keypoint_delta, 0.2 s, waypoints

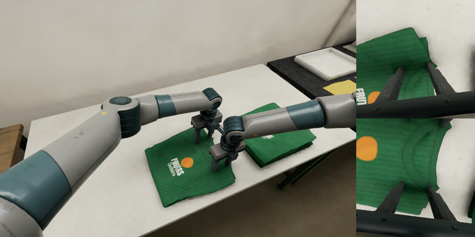R 185 710 354, 0 100 0, 92 0 40, 60. L 122 710 500, 0 100 0, 92 0 40, 60. Base. Head 0 48. Camera 738, 0 75 67, 100 0 0

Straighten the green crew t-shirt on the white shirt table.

R500504500 L500504500 B500500500
